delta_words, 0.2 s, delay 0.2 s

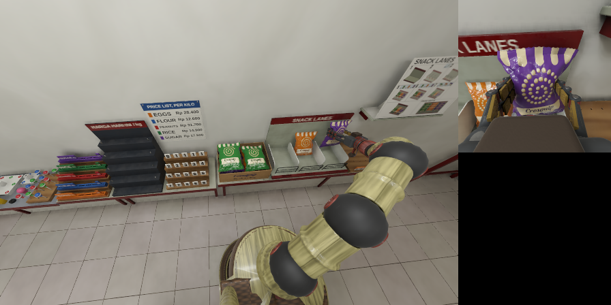R 690 712 702, -9 41 91, 100 0 10, 82. Base. Head -6 53. Camera 1791, 0 80 60, 100 0 0

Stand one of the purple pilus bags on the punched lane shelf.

R left 4 away 1 tipaway 1 close 1 B500500500
